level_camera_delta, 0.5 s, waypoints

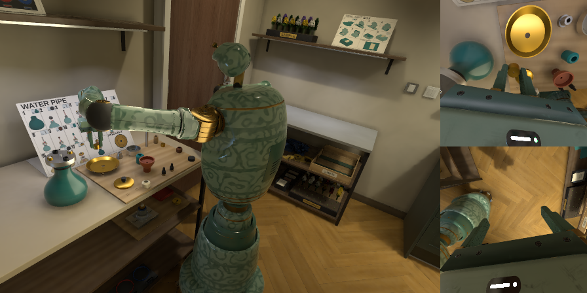R 327 542 1560, 0 100 0, 54 0 84, 110. L -468 541 977, 0 100 1, 80 -1 60, 25. Base. Camera 716, 6 44 89, 99 -13 0

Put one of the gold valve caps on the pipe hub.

R500500500 L445419394499433500475 B500500500
